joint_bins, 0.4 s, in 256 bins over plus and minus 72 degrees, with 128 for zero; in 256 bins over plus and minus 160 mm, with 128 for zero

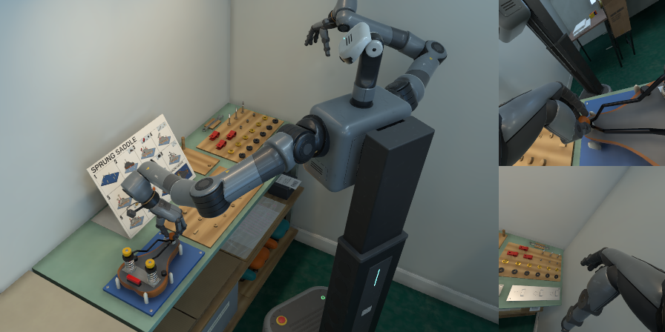R joints 61 87 -32 123 80 -85 53, 551 -253 501, 0 0 -100, 100 0 0, 96, tips 17 -13 122, 29 106 123, 6 107 125, -18 107 121. L joints -13 76 -5 88 105 -99 -131, 285 538 98, -3 0 -100, 57 82 -2, 12, tips 16 -32 123, 25 -59 124, 6 -62 124, -14 -43 56. Torso joints 759. Base. Camera -789 953 1287, 65 -44 -62, -54 -84 3

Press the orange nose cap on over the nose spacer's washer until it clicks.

128 128 128 128 128 128 128 255 128 128 128 128 128 128 128 128 128 128 128 128 128 128 128 128 128 128 128 49 127 139 129 128 122 128 128 122 129 128 128 128 128 128 128 128
